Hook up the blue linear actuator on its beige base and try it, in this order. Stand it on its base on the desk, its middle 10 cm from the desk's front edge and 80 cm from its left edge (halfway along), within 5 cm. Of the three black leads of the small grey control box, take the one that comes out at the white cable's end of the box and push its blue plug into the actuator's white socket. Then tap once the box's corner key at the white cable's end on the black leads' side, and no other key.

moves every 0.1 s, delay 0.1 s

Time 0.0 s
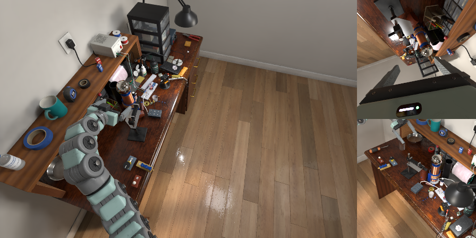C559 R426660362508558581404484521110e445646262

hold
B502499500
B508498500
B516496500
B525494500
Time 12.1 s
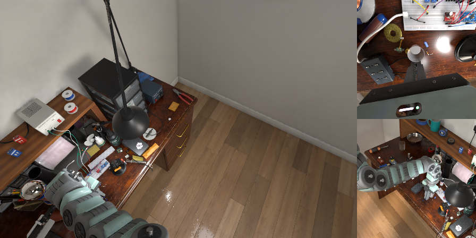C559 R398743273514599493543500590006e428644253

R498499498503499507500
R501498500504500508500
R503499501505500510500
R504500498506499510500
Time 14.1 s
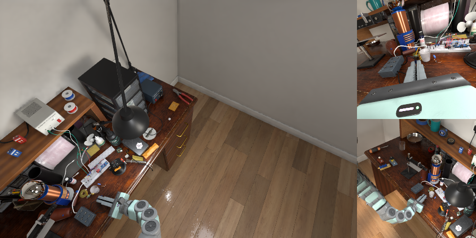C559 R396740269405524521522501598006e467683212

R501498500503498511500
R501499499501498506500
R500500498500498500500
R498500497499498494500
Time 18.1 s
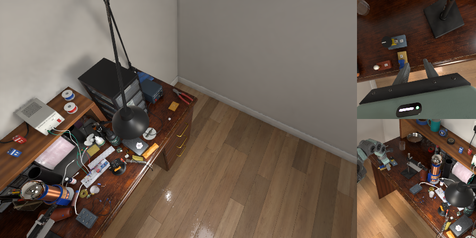C559 R362730174474596507554509584044e436649168

R488496469507507500500
R492498481504505500500
R498500492
R499499497500501500500
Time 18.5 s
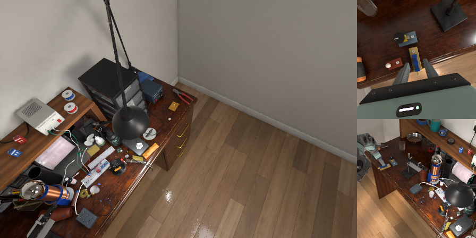C559 R358728162475595520562500579044e428645162

hold
hold
R500506500
R499512500
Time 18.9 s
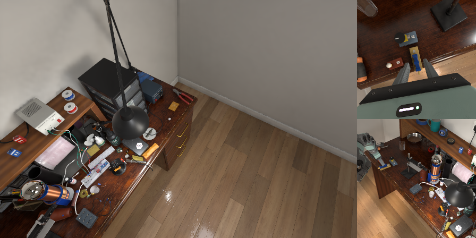C559 R357729162475595520562500579044e427645162

R498518501499499500500
R497521501
R497519502
R498513501
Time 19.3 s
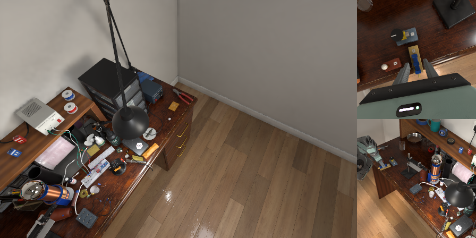C559 R357737162476595519561500579044e424648166

R499507501
R500503500
hold
R500500500500500500494
hold
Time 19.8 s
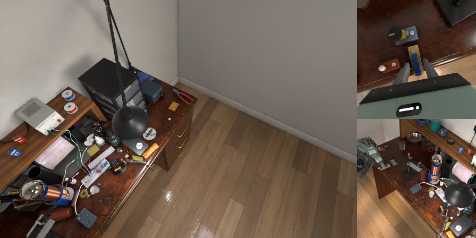C559 R356739162475595519561500579044e422649168

hold
hold
R499500500500500500494
R499500500500500500494
R500500500500500500494
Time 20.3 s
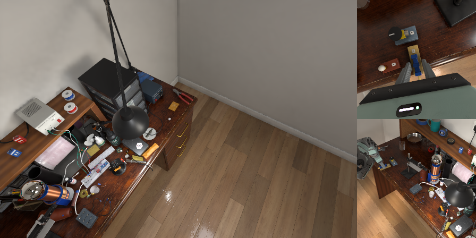C559 R356739162476595519561500579035e422649168

R501500500500500500494
R500500500500500500494
R500500500500500500494
R500500500500500500494
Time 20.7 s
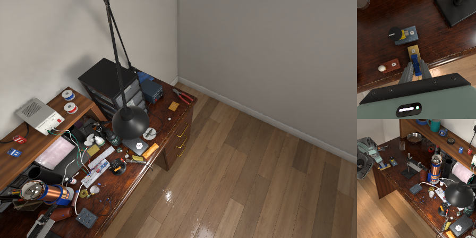C559 R356739162475595519561500579023e422649168

R500500500500500500494
R500500500
R500500500500500500494
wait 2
R500494500
R500485500
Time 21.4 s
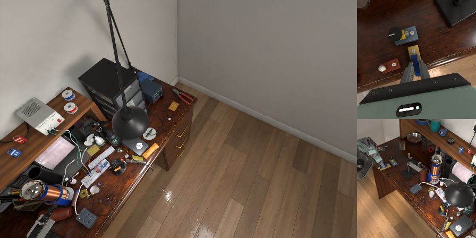C559 R356739162476595519561500579018e422649168

R502473503499500500500
R504464510497501500500
R513475527493503498500
R519489542490504497500
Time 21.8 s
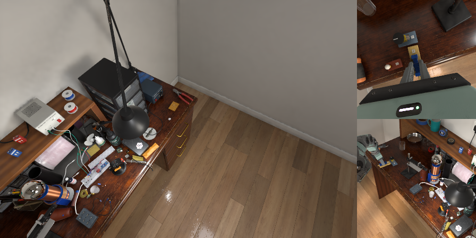C559 R357729164475596515561503579018e428645164

R524498552489503498500
R526501554490500500500e516508520
R526500555494494503500e518513521
R525499556498488506500
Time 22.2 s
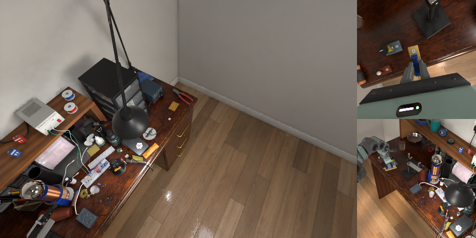C559 R367726185478597499564515575018e436646170

R527501555501483507500
R528500555503479508500
R528500552505475507500
R527500549508471507500
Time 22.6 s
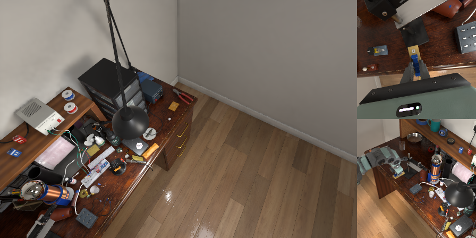C559 R378725209468594492542522588018e445652181

R524499546509470506500
R525500543508470505500
R522499545507470504500
R521500545507470502500
